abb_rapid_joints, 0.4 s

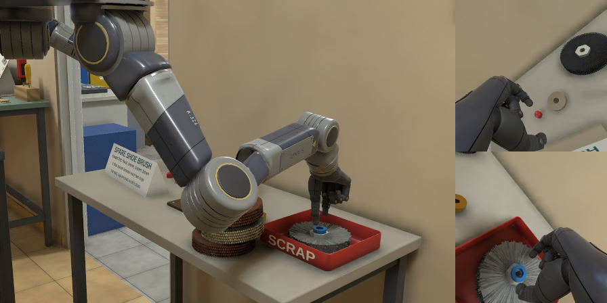R joints 68 45 -76 87 52 -61 -14, 532 -292 74, 0 0 -100, 93 37 0, 29, tips 15 16 124, 15 78 125, 6 43 74, -10 40 66, -21 39 59. L joints 67 98 -118 104 54 -35 61, 499 304 141, 0 0 -100, -100 1 0, 31, tips 15 -15 124, 15 -78 125, 6 -43 74, -10 -40 66, -21 -39 59. Torso joints 605. Base. Camera -326 -976 473, 63 74 -23, 76 -64 2
T_ROB_R: MoveAbsJ [68.0,44.5,-75.6,86.6,51.7,-61.3,-13.9], vmax, fine, tool0;
T_ROB_R: g_MoveTo 29.1;
T_ROB_R: Set_thumb [15.3,16.3,124.1];
T_ROB_R: Set_index [15.1,77.6,124.8];
T_ROB_R: Set_middle [6.5,43.1,74.3];
T_ROB_R: Set_ring [-9.6,40.4,65.6];
T_ROB_R: Set_little [-21.5,39.0,59.3];
T_ROB_L: MoveAbsJ [66.6,97.6,-118.2,104.2,53.8,-34.9,61.2], vmax, fine, tool0;
T_ROB_L: g_MoveTo 30.8;
T_ROB_L: Set_thumb [14.9,-14.9,124.2];
T_ROB_L: Set_index [14.7,-78.3,125.3];
T_ROB_L: Set_middle [5.8,-43.1,73.6];
T_ROB_L: Set_ring [-9.7,-40.4,65.7];
T_ROB_L: Set_little [-21.2,-39.1,59.2];
Set_torso [605.4];
Set_base [0.0,0.0,0.0];

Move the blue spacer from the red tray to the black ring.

T_ROB_R: MoveAbsJ [68.7,41.5,-76.9,83.4,50.6,-57.7,-17.3], vmax, fine, tool0;
T_ROB_R: g_MoveTo 19.6;
T_ROB_R: Set_thumb [15.4,22.8,124.1];
T_ROB_R: Set_index [15.1,71.5,124.8];
T_ROB_R: Set_middle [6.5,43.1,74.4];
T_ROB_R: Set_ring [-9.6,40.4,65.7];
T_ROB_R: Set_little [-21.3,39.0,59.4];
T_ROB_L: MoveAbsJ [66.6,97.6,-118.1,104.3,53.8,-34.9,61.3], vmax, fine, tool0;
T_ROB_L: g_MoveTo 30.5;
T_ROB_L: Set_thumb [15.1,-15.2,124.2];
T_ROB_L: Set_index [14.6,-78.5,125.3];
T_ROB_L: Set_middle [5.7,-43.1,73.7];
T_ROB_L: Set_ring [-9.8,-40.5,65.5];
T_ROB_L: Set_little [-20.9,-39.1,59.2];
Set_base [0.1,0.0,0.0];
